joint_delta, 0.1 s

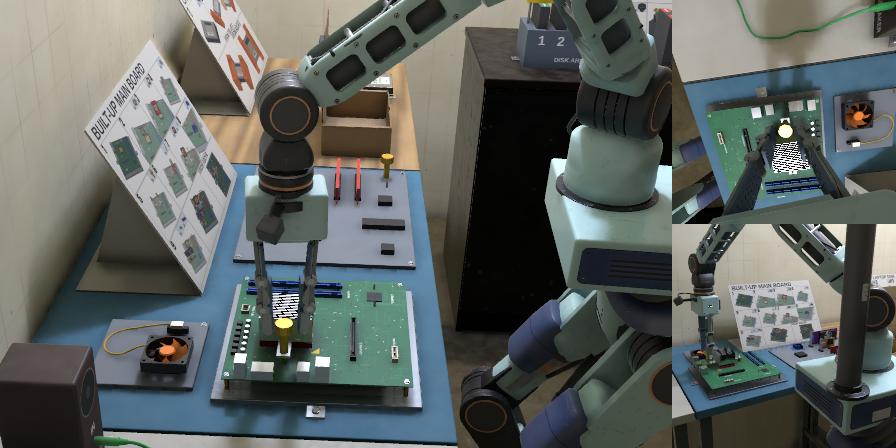R joints -57 41 -32 92 26 54 95, 472 306 97, 0 1 -100, 98 19 0, 31. Torso joints 337. Base. Camera 344 1208 727, 7 -88 -48, -100 -9 3

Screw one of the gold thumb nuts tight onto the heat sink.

R542482564504447482269501
